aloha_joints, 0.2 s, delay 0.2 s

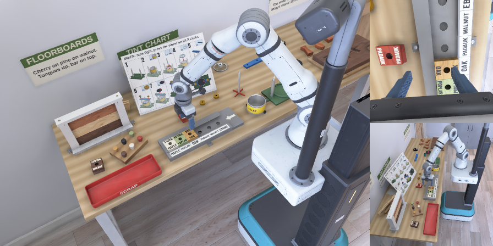R joints -46 31 109 0 40 137, 408 365 83, 0 -1 -100, -100 1 0, 78. Torso joints 523. Base. Camera -484 747 1119, 63 -26 -73, -48 -87 -10
[-0.811, 0.545, 1.898, -0.009, 0.705, 2.397, 0.71, 0.523, 0.000, 0.000, 0.000]

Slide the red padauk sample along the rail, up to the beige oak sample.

[-0.651, 0.646, 1.724, -0.009, 0.780, 2.259, 0.71, 0.523, 0.000, 0.000, 0.000]
